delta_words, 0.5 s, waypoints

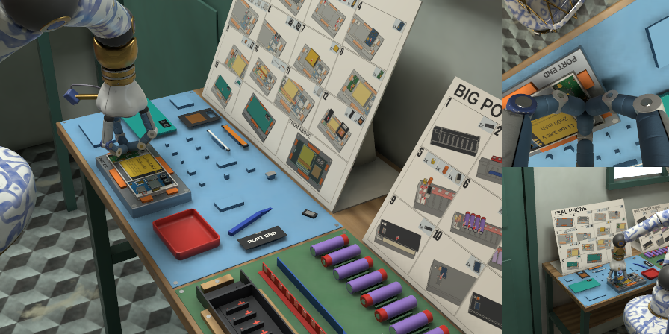R -237 684 1142, 0 100 0, 50 0 87, 2, tips 0 -10 131, 8 4 131, -7 4 131. Base. Camera 717, 0 53 85, 100 0 0

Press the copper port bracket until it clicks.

R down 13 tipaway 0 close 2t500501500i498499500m502499500 B500500500
